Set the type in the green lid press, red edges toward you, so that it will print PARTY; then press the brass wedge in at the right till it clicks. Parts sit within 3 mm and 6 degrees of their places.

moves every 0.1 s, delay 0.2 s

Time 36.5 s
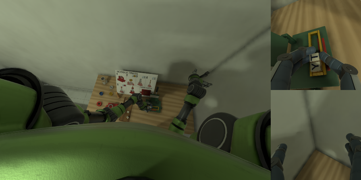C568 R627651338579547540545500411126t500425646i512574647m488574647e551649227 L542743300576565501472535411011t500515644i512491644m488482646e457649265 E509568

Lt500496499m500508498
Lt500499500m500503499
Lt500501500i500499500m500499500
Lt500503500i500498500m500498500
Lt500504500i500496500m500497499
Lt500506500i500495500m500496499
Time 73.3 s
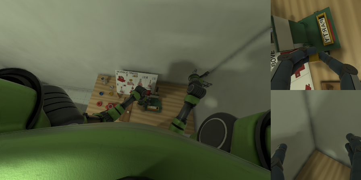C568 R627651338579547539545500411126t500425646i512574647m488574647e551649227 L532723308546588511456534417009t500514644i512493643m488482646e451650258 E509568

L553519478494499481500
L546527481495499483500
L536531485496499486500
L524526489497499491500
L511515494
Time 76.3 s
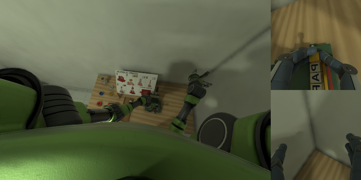C568 R627651338579547540545500411126t500425646i512574647m488574647e551649227 L560743297572569506473535411010t500515645i512493643m488482646e469647270 E509568

Lt500505500i500495500m500497499
Lt500508500i500490502m500495499
Lt500509501i500490503m500497500
Li500491503m500500501
Lt500502501i500494502
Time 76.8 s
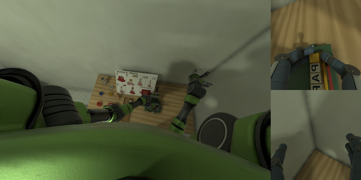C568 R627651338579547540545500411126t500425646i512574647m488574647e551649227 L560743297572569506473535411022t500521644i512486644m488477646e468647270 E509568

L499499499t500499500
L499495499i500498501
L499492499t500499500
L499488498500500499500
L498487495500501498500
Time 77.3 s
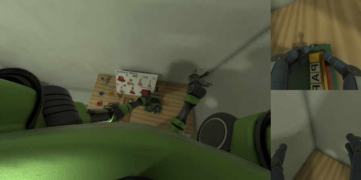C568 R627651338579547540545500411126t500425646i512574647m488574647e551649227 L560742297572569506473535410029t500524645i512478646m488478647e468647269 E509568

L495491489499501496500
L492497484498502495500
L493502486498502495500
L495504490
L498505495
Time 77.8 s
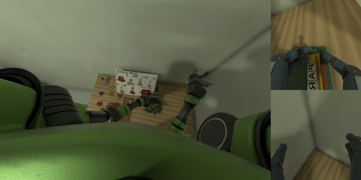C568 R627651338579547540545500411126t500425646i512574647m488574647e551649227 L559739293575566503473535410029t500524645i512478647m488478647e463648266 E509568

L499505497500500499500
L499505499
L498506498
L498507498
L498508498499500501500
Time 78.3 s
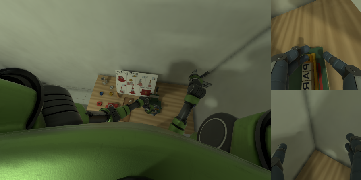C568 R627651338579547540545500411126t500425646i512574647m488574647e551649227 L558740292577564503473536411029t500524645i512478647m488477647e463648266 E509568

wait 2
Lm500502501
Lm500503501
hold
L499506499t500505500i500495500m500498501
L499501499t500513500i500486500m500488501
L498493499t500518500i500482500m500480501
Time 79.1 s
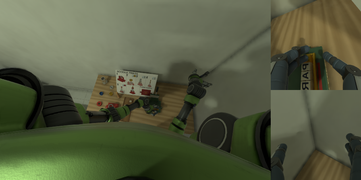C568 R627651338579547540545500411126t500425646i512574647m488574647e551649227 L558741292577563503473537411030t500524645i512478647m488476646e463648266 E509568

L495475498498498501500m500478500
L490458494499496500500m500489500
L476453485499491500500m500498500
L464455476500486500500m500503500
L454459471500482499500
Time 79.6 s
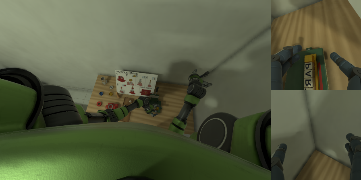C568 R627651338579547540545500411126t500425646i512574647m488574647e551649226 L556734290576564504475535410066t500541645i512461647m488456647e456649261 E509568

L452461470500481499500
L457467474500483499500
L466473479500486499500
L479483487500491499500
hold
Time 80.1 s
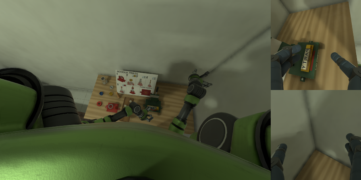C568 R627651338579547540545500411126t500425646i512574647m488574647e552649227 L539716280573565522498535406066t500542645i512460647m488459647e427647244 E509568

hold
hold
hold
hold
hold
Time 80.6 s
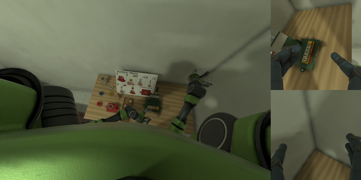C568 R627651338579547540545500411126t500425646i512574647m488574647e551649227 L533711277571564528506535406066t500542645i512460647m488459647e419644241 E509568

L499500499
L499501499
hold
L499500499
hold
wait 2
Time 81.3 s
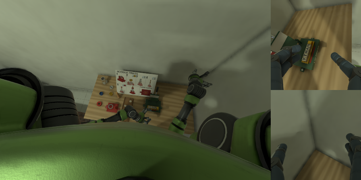C568 R627651338579547540545500411126t500425646i512574647m488574647e551649227 L533712277571564528505535406066t500542645i512460647m488459647e419644241 E509568

hold
L500500499
hold
hold
hold
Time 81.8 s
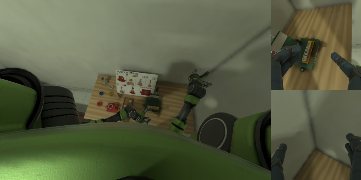C568 R627651338579547540545500411126t500425646i512574647m488574647e551649227 L533711277571564528505535406066t500542645i512460647m488459647e419644241 E509568

done
